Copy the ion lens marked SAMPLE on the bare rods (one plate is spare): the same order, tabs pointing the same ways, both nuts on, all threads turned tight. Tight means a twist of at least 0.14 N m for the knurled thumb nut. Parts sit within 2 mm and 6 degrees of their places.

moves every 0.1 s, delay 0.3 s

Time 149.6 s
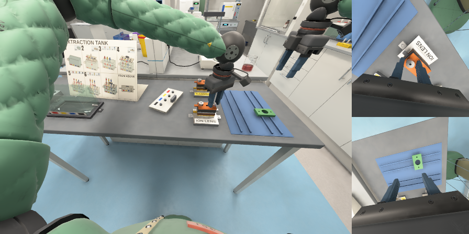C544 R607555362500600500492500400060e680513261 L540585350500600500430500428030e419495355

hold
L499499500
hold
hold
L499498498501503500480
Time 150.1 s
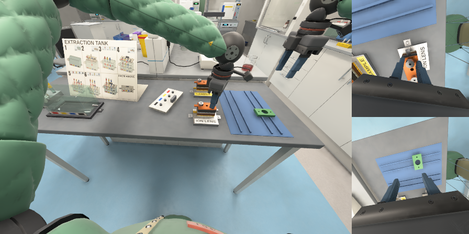C544 R607555363500600500492500400060e680513261 L540585351500600500448500415030e420491353

L499498499501509500500
L499499499500527499500
L499499499500546500500
L499499499500556500500
L499499499500558500500
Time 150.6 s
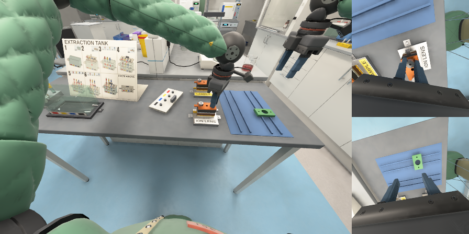C544 R607555363500600500492500400060e680513261 L540585351500600500427500431019e419493354

L499499499500559500500e498529513
L499499500500558499500
L500499500500558499500
L500499500500559500500e500527511
L500499499500558499500
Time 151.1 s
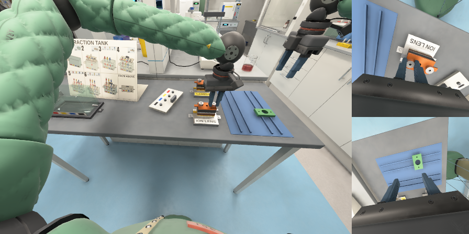C544 R607555362500600500492500400060e680513261 L540585350500600500401500517019e416506360

L501499499500557499500
L501499499500558499500e501524508
L501499499500558499500
L501499499500558499500
L501499499500559499500e502524507
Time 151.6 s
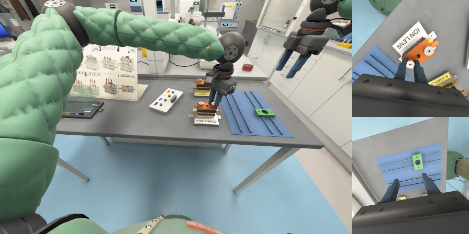C544 R607555362500600500492500400060e681513261 L540585350500600500474500597019e416517364

L501499498500559499500
L501499498500557499500
L501499498500559500500e503522506
L501499497500558500500
L501499497500551500500
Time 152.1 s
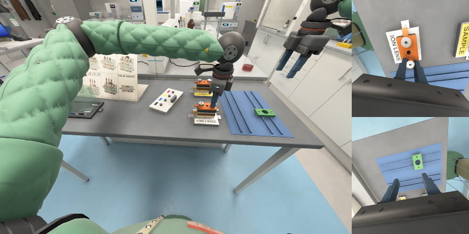C544 R607555362500600500492500400060e681513260 L540585351500600501570500571019e415527366

L500499497499543499500e503515503
L500499497499535499500
L500499497499528500500
L500499497499521500500
L500499497499516500500
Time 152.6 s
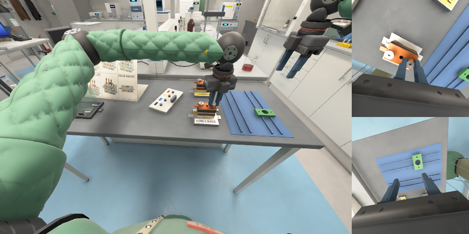C544 R607555362500600500492500400060e680513260 L540585351500600501600500505019e415533368

L500499497500510500500
hold
hold
L499499499500500500500
hold
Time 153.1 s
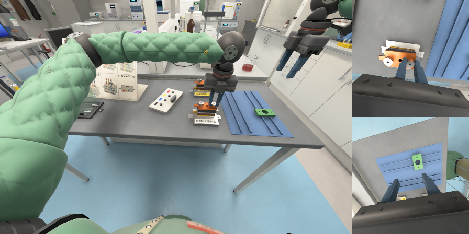C544 R607555362500600500492500400060e681513260 L540585351500600501598500482019e416535368

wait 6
L499499499500500500520
hold
hold
hold
hold
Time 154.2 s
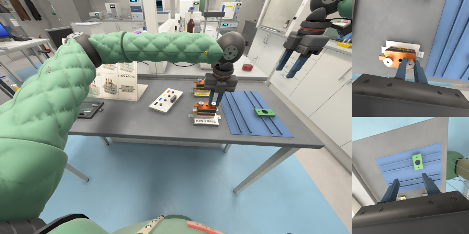C544 R607555362500600500492500400060e680513261 L540585351500600501598500482032e416535368

L498491499
L498479498499501499500
L492468501
L482462507
L471465515
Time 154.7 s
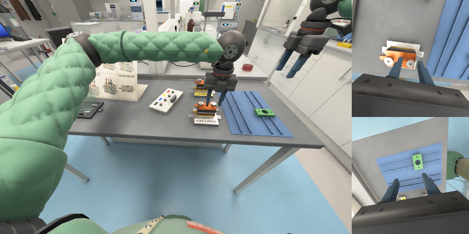C544 R607555362500600500492500400060e680513261 L540582351500600500598500481039e415534368

L462472520
L457478523e463497489
L455480524e462498488
L458482522e466499488
L460483520
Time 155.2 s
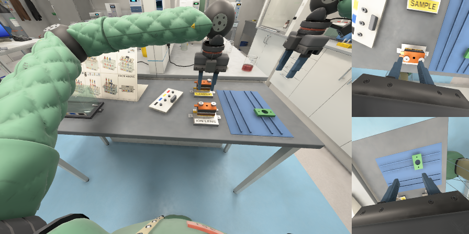C544 R607555362500600500492500400060e680513261 L523565361501600500598499481039e400528363

L466485517
L474487513
L484492508
L493496503
hold
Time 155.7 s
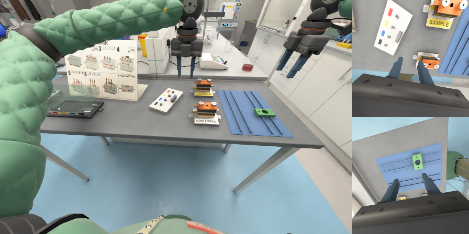C544 R607555362500600500492500400060e681513261 L507559370501600500598499481039e384528357

hold
hold
hold
hold
hold
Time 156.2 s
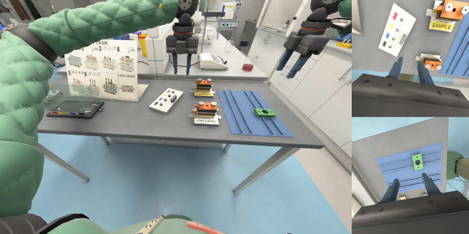C544 R607555362500600500492500400060e681513261 L506558371501600500598499481039e383528357

hold
hold
hold
hold
hold
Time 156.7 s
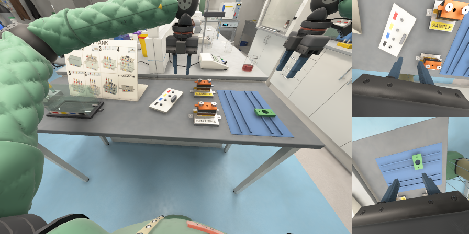C544 R607555362500600500492500400060e681513261 L506558371500600500598499481039e383528357

done
